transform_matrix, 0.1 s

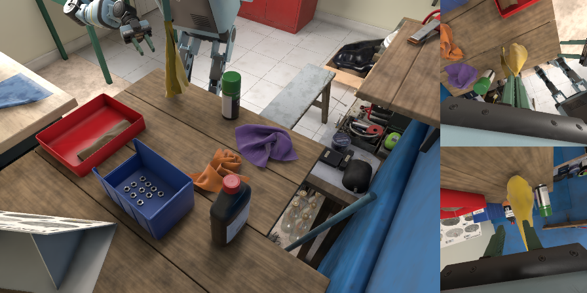R 427 11 152, 55 76 -34, -81 59 1, 35. L 512 181 349, 0 0 -100, -77 -64 0, 2. Base. Camera 1253 670 750, -60 -26 -75, -39 92 -1
right matrix: -0.203 -0.810 0.550 0.427 -0.266 0.586 0.765 0.011 -0.942 0.009 -0.335 0.152; gripper: 0.035
left matrix: 0.643 -0.765 0.000 0.512 -0.765 -0.643 0.004 0.181 -0.003 -0.002 -1.000 0.349; gripper: 0.002
base: 0.000 0.000 0.000

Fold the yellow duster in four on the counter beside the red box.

left matrix: 0.644 -0.765 0.000 0.512 -0.765 -0.644 0.004 0.181 -0.003 -0.003 -1.000 0.349; gripper: 0.000
